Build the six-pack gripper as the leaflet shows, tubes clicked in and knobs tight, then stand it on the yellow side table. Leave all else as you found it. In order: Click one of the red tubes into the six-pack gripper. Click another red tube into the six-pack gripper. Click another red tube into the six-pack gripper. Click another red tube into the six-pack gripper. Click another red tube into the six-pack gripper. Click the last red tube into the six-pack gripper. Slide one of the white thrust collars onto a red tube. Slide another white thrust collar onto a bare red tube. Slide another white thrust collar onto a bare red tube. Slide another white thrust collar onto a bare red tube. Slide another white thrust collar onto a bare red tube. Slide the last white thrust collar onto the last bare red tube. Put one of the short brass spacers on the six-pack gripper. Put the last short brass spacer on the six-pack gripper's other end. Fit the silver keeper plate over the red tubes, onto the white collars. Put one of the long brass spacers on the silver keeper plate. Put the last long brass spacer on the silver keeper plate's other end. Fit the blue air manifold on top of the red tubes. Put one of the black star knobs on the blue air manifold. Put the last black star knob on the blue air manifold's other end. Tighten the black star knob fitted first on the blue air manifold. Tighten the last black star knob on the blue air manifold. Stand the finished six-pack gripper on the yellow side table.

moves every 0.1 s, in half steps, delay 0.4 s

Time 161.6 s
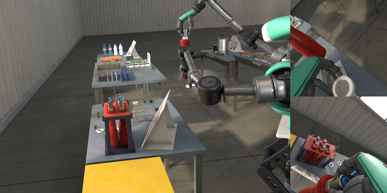C517 R551535664500600500402500519020t516530624i521565625m504565625r488561622l473563609e638541652 L552598630500600500481500402044t517483624i523423625m507424624r490457556l478458551e555581529

B487558477
B487556477
B488554478
B488552479
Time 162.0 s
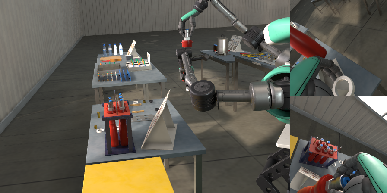C517 R551535648500600500403500525020t516530624i521565625m504565625r488561622l473563609e637541630 L549598614500600500475500403045t516483624i523423625m507424624r490457556l478458551e546581513

B488550480
B489548480
B490546481
B490544483
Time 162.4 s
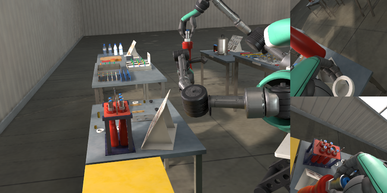C517 R550535633500600500405500531020t515530624i521565625m504565625r488561622l473563609e634541610 L546598599500600500468500405045t516483624i523423625m507424625r490457556l478458551e536581499

B490541484
B491538484
B492535485
Li500507500 B492533487
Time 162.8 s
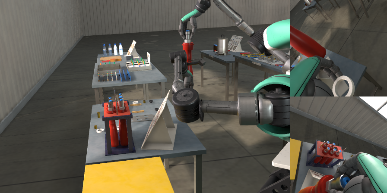C517 R548535621500600500407500537020t515530624i521565625m504565625r488561622l473563609e631541593 L542598587500600500463500407045t516483624i523423625m507424625r490457556l478458551e527581487

B493529489
B494526490
B495523490
B495520491
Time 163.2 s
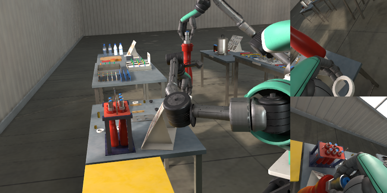C517 R546535612500600500408500540020t515530624i521565625m504565625r488561622l473563609e629541583 L539598578500600500460500408045t516483624i523423625m507424625r490457556l478458551e522581481

B496517493
B497513495
B498510496
B498506498
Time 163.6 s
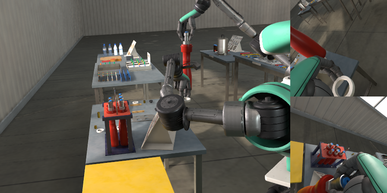C517 R544535604500600500410500543020t515530624i521565625m504565625r488561622l473563609e626541572 L536598571500600500457500410045t516483624i524423626m507424625r490457556l478458551e515581473

hold
B499504496
B499510488
B499520478
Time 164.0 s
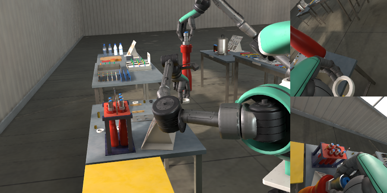C517 R543535601500600500410500544020t515530624i521565625m504565625r488561622l473563609e625541569 L535598568500600500456500410045t516483624i524423626m507424625r490457556l478458551e513581471

B499528469
B498537460
B498544452
B498551445
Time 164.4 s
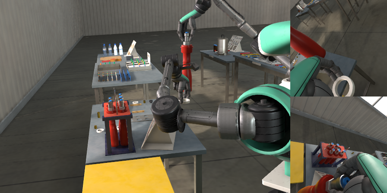C517 R546535601500600500411500546020t515530624i521565625m504565625r488561622l473563609e625541565 L536598568500600500454499411045t516483624i524423626m507424625r490457556l478458551e510581471

B499556439
B499559435
B499562432
B499563432
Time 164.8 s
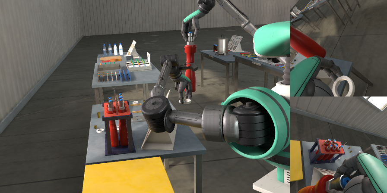C517 R550535598500600500417500556020t515530624i521565625m504565625r488561622l473563609e626541552 L537598566500600500444500417045t516483624i524423626m507424625r490457556l478458551e500581473

B499563432
B499560434
B498556438
B498551444
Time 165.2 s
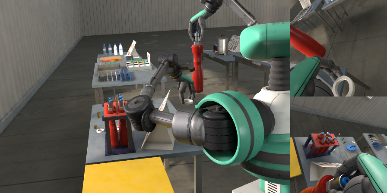C517 R557535592500600500429500570020t515530624i521565625m504565625r488561622l473563609e623541533 L539598564500600500430500429045t516483624i524423626m507424625r490457556l478458551e485581479

B498545450
B499538458
B499530467
B499522477
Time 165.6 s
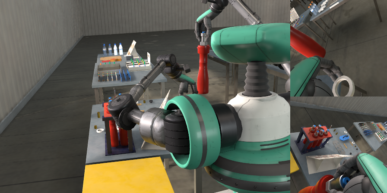C517 R562535586500600500441500581020t515530624i521565625m504565625r488561622l473563609e620541520 L539598561500600500419500441045t516483624i524423626m507424625r490457556l478458551e475581485

Rt501523492i499485495 B499512487
B499505495
B499505498
B498510496
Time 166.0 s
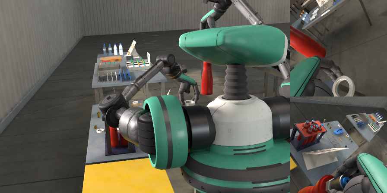C517 R566535581500600500452500588020t515530624i521565625m504565625r488561622l473563609e614541508 L540598559500600500412500452045t516483624i524423626m507424625r490457556l478458551e466581493

B497517494
B496522492
B495529490
B494533488
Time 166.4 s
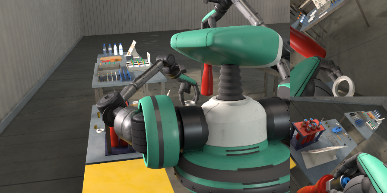C517 R567535581500600500453500588020t514530624i521565625m504565625r488561622l473563609e612541506 L541598559499600500412500453045t516483624i524423626m507424625r490457556l478458551e465581493

Rt504522492 B493539486
B492543484
B491548482
B491551481
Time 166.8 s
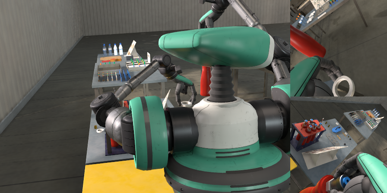C517 R560535577500600500455500589020t513530624i521565625m504565625r488561622l473563609e604541501 L534598556500600500410500456045t516483624i524423626m507424625r490457556l478458551e456581492

B491555480
B490558479
B489560478
B489562477
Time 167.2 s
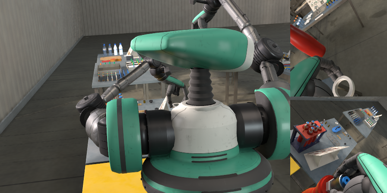C517 R553535572500600500459500591020t514530624i521565625m504565625r488561622l473563609e594541495 L525598552500600500409500459045t516483624i524423626m507424625r490457556l478458551e446581491

B489563477
B490564477
B490564477
B490563477
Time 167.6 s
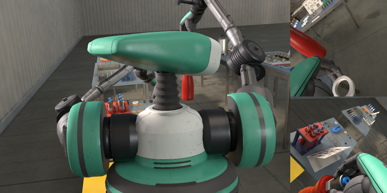C517 R538535565500600500464500593020t515530624i521565625m504565625r488561622l473563609e576541486 L510598546500600500407500464045t516483624i524423626m507424625r490457556l478458551e427581490

B489561477
B489560478
B490558479
Lt501483497i499507499m499510497 B491555480
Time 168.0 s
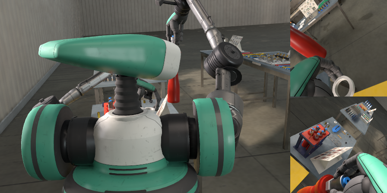C517 R521535557500600500471500596020t515530624i521565625m504565625r488561622l473563609e550541474 L491598541500600500404500471045t516483624i524423626m507424625r490457556l478458551e402581491

B491551481
B491547482
B492543484
B494538486
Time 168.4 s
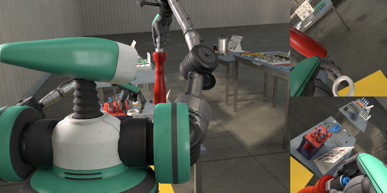C517 R506535551500600500477500597020t515530624i521565625m504565625r488561622l473563609e530541467 L475598537500600500403500477045t516483624i524423626m507424625r490457556l478458551e384581493

B494533488
B495527490
B496522492
B497516494
